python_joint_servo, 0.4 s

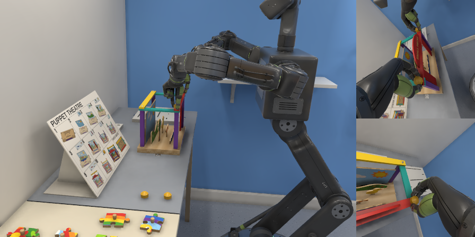R joints 112 54 -109 126 65 -96 112, 443 -258 1025, 0 0 -100, 75 -66 0, 17, tips 11 31 123, 24 61 124, 6 65 125, -10 43 56, -22 41 51. L joints 108 34 -106 108 101 -42 3, 443 11 1024, 0 -1 -100, -36 93 -1, 16, tips 16 -31 124, 24 -65 126, 6 -61 124, -10 -43 56, -22 -42 51. Torso joints 431. Base. Camera 302 1310 1413, 10 -94 -32, -99 -11 2
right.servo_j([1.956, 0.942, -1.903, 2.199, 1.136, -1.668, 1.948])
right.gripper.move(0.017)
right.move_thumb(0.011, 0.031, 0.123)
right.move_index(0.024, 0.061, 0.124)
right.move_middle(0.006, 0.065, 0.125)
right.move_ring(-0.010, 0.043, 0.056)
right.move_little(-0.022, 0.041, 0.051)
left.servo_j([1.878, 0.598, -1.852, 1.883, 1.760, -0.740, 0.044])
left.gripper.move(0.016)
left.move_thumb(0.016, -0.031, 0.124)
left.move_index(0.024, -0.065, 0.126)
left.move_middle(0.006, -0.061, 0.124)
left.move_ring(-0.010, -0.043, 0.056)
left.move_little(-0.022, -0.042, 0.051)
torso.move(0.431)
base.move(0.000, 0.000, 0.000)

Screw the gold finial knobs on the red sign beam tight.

right.servo_j([1.948, 0.925, -1.900, 2.185, 1.148, -1.695, 1.996])
right.gripper.move(0.002)
right.move_thumb(0.024, 0.054, 0.114)
right.move_index(0.022, 0.053, 0.121)
right.move_middle(0.005, 0.053, 0.120)
right.move_ring(-0.011, 0.042, 0.057)
right.move_little(-0.021, 0.041, 0.052)
left.servo_j([1.857, 0.596, -1.831, 1.865, 1.799, -0.761, -0.048])
left.gripper.move(0.002)
left.move_thumb(0.013, -0.056, 0.114)
left.move_index(0.021, -0.049, 0.121)
left.move_middle(0.006, -0.054, 0.120)
